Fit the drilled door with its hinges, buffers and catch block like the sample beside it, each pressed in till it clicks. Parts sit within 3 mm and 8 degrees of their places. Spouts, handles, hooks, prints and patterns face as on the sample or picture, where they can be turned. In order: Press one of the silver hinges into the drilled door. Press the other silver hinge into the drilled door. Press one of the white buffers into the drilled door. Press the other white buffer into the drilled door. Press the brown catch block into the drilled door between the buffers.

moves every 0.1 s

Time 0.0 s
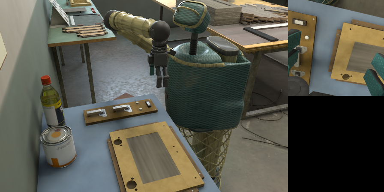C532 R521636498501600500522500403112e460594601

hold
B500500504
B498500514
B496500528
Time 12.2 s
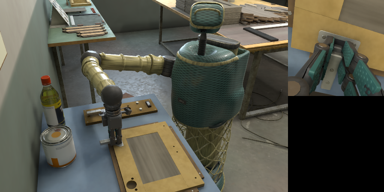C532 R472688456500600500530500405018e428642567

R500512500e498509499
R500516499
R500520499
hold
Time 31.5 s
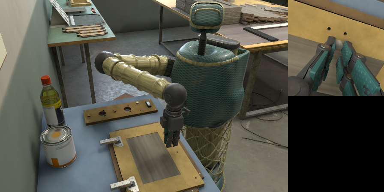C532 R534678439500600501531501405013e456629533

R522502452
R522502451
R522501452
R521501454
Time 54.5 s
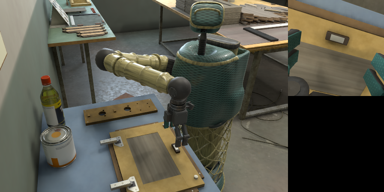C532 R537671445500600500530500405111e457626534

R507452502
R508453502
R508456502
R506464502
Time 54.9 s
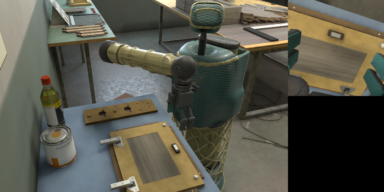C532 R540651446500600500530500405111e462616535

R504474501
R503485501
R502492500
hold
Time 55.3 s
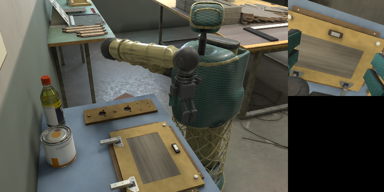C532 R541644446500600500530500405111e465612535

hold
hold
hold
hold
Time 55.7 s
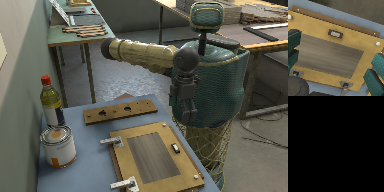C532 R541644446500600500530500405111e465612535

hold
hold
hold
hold
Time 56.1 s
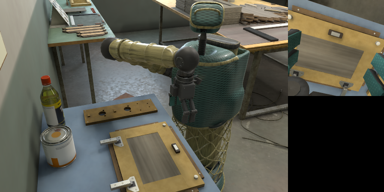C532 R541645446500600500530500405111e465612535

done
